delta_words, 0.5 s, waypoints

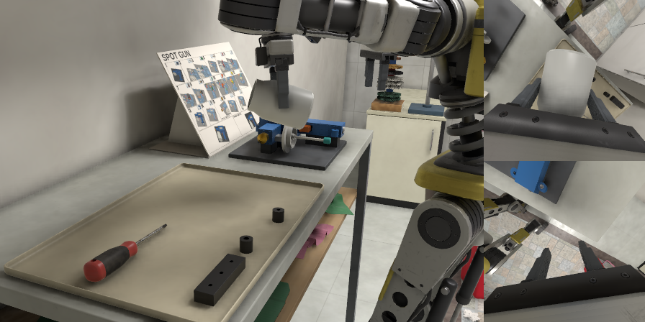R 383 221 1387, 0 100 0, -32 0 95, 54. L 80 196 992, 7 98 -17, 7 -18 -98, 83. Base. Camera 391, 0 31 95, 100 -1 0

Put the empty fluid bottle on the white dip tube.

R up 1 L right 127 down 10 away 94 tipaway 26 cw 18 tipright 19 close 2 B500500500
